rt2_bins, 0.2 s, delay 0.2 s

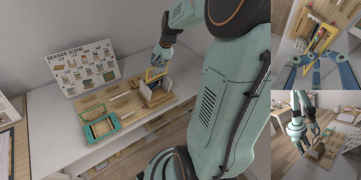R 432 -198 288, 19 -5 -98, 98 1 19, 9, tips 0 -3 145, 14 10 147, -14 10 147. Base. Head -30 52. Camera 34 173 756, 53 -30 -79, -50 -87 0

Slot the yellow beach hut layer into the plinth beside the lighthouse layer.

0 128 128 126 128 128 128 255 128 128 128 128 128 128 128 128 128 128 128 128 128 128
